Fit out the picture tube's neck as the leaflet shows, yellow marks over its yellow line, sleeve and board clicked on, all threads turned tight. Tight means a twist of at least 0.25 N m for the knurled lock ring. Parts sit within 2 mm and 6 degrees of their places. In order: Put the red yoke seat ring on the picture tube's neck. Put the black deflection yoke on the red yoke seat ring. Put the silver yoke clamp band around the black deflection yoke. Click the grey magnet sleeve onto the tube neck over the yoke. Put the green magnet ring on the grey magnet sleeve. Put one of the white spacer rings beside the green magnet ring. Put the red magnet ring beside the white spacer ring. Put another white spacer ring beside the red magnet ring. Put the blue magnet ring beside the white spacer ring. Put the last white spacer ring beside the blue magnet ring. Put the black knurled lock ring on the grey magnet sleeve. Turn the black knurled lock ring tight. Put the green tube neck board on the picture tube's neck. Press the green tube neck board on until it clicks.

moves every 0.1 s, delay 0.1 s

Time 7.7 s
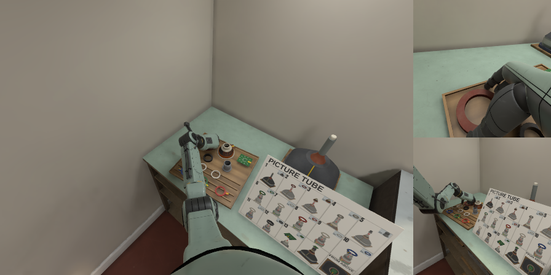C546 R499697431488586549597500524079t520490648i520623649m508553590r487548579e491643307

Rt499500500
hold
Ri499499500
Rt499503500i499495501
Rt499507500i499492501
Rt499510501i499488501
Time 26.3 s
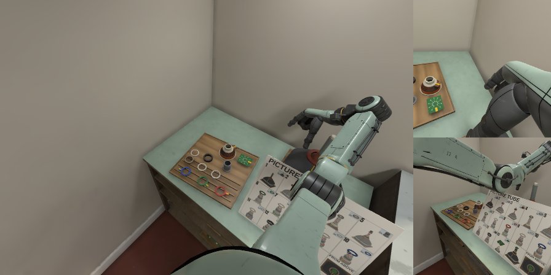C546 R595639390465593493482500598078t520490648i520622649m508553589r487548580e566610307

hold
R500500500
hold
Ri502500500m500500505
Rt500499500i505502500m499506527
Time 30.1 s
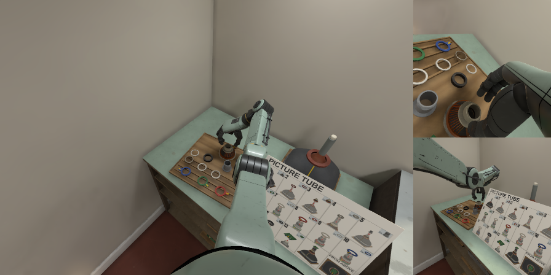C546 R526679413500600500405500531052t519521649i530592650m508591650r486548580e530614327

R500512500
R500511500500500501500
R500510499
R500505500500500500500
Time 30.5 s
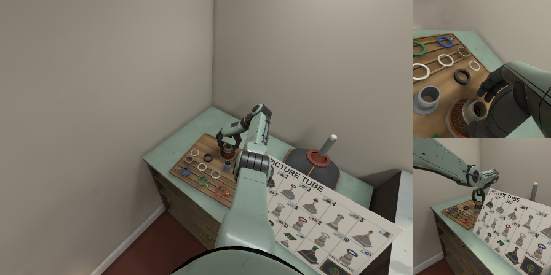C546 R526684413499600500405499531052t519521649i530592650m508591650r486548580e530611328

R500502500
hold
hold
Rt500503500i500495500m500497500
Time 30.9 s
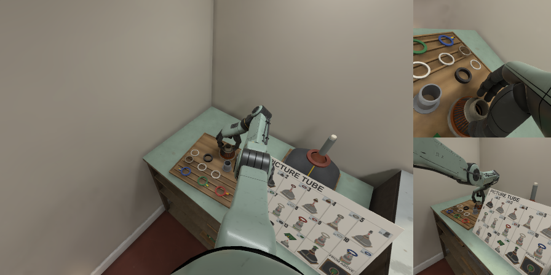C546 R526685413500600500405500531052t519521649i530592650m508591650r486548580e530611329

Rt500505500i500494500m500495500
Ri500494500m500495500
Rt500504500i500493500m500495500
Rt500504500i500493500m500500499
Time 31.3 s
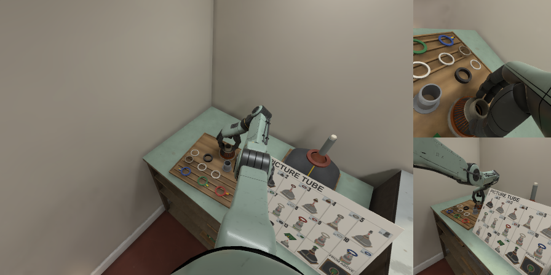C546 R526685413499600500405500531041t520525649i530585650m508587650r486548580e530611329

Rt500504500i500493500m500501500
Rt500504500i500493500m500501500
Rt500501500i500497499
Rt500508498i500494498m500496499r500500498
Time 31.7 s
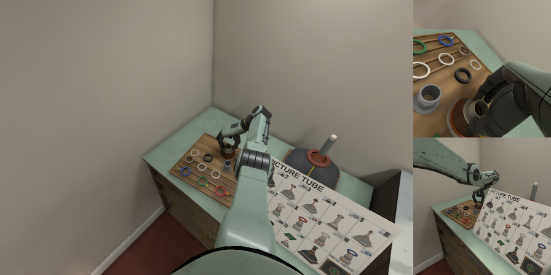C546 R526685413499600500405499531037t520527649i531580651m508588650r486548580e530611329

Rt501516496i499490497m500493498r500500496
Rt502521494i499487496m500491497
Rt502520495r500500496
Rr500500497
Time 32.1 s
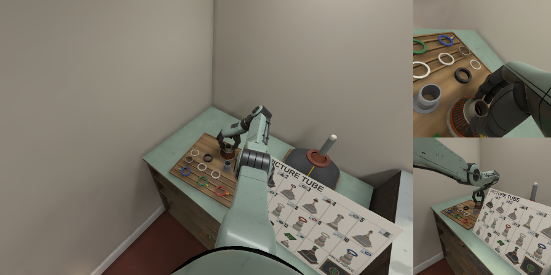C546 R526685413499600500405499531032t519530648i532582651m508581648r486548576e531611329

Rr500500497
Rr500501497
hold
Rr500501497
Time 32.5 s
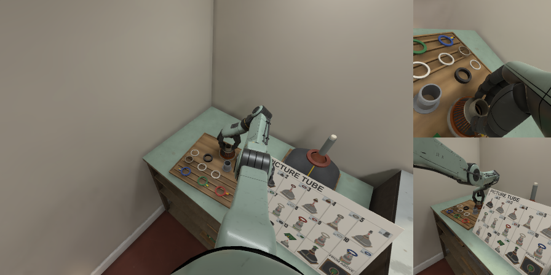C546 R526685413499600500405499531031t519530648i532582651m508580648r486549572e531611329

hold
Rr500501497
R500495500
R500485500
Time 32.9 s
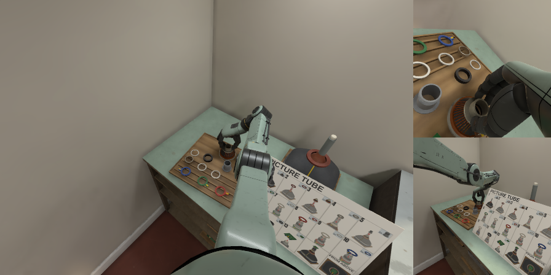C546 R526685413499600500405499531031t519530648i532582651m508580648r486550569e530612328

R501470501r500501498
R502456500500501500500
R507453497500505500500
R514459495500511500500
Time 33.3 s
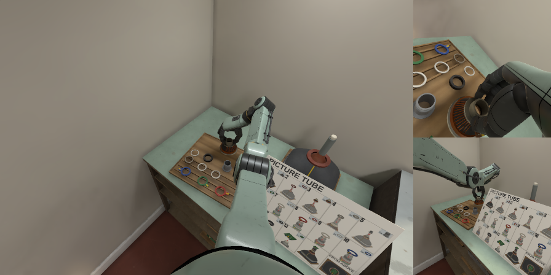C546 R528668413500600500406500534031t518531648i532582651m508581648r486551567e530616326

R520467494499515500500
R523475493499517500500
R524480492500518501500
R524483491500519501500
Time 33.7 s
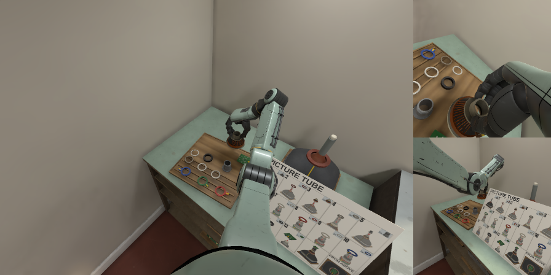C546 R537657409499600500418499557031t518531648i532582651m508581648r486551567e534622320

R524483492500519500500
R525483492500518500500
R524483492500518500500
R524484492500518500500
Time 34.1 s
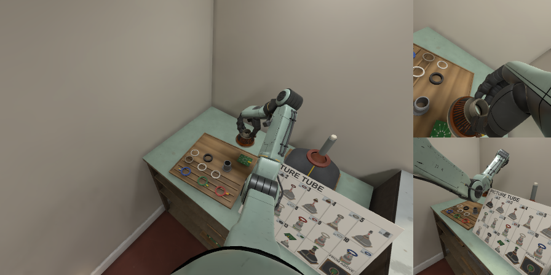C546 R548649406499600501437499578031t518531648i532582651m508581648r486551567e537627315

R524484492500518500500
R524483492500519500500
R524483492500519500500
R524483492499518499500
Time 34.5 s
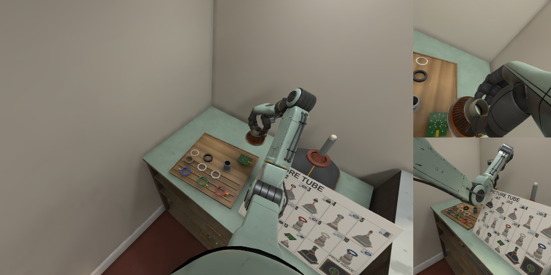C546 R559642402499600501462498593031t518531648i532582651m508581648r486551567e540630311

R524483492499518499500
R524483493500518500500
R524483492500518500500
R524483492500518499500
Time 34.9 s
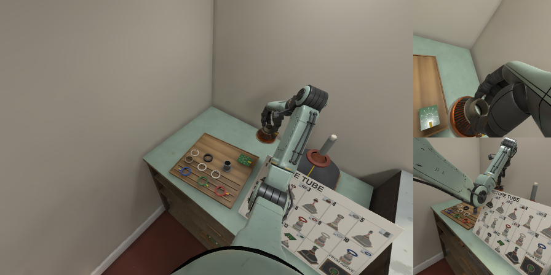C546 R569635399499600501489499599031t518531648i532582651m508581648r486551567e542629310

R524483492500518499500
R524483492500519500500
R524483492500519500500
R524483492500518499500
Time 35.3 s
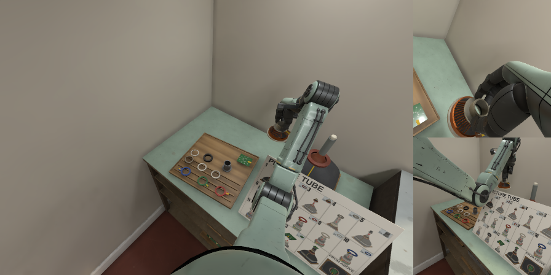C546 R580628395499600501518499598031t518531648i532582651m508581648r486551567e545628310

R523482492500518499500
R523482492500518499500
R524483492500518499500
R524483493500519499500
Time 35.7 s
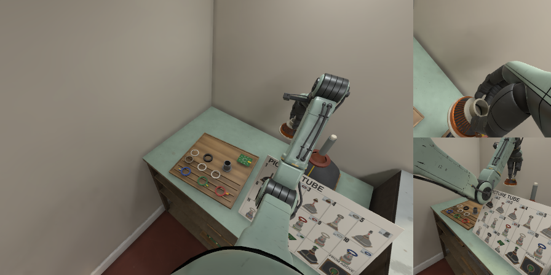C546 R591621392500600502544498590031t518531648i532582651m508581648r486551567e547625311

R524483492500519499500
R523484492500518500500
R524483492500518500500
R524484492499518499500
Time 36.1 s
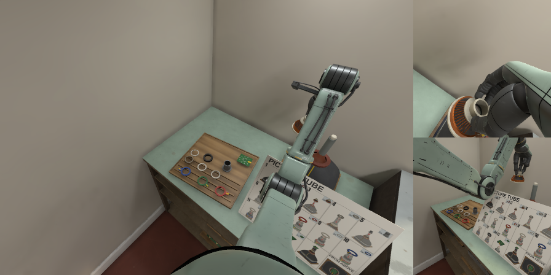C546 R601614388500600502568498573031t518531648i532582651m508581648r486551567e550620313

R525486492499518499500
R525489492500519499500
R526491492500519499500
R526494491500518499500
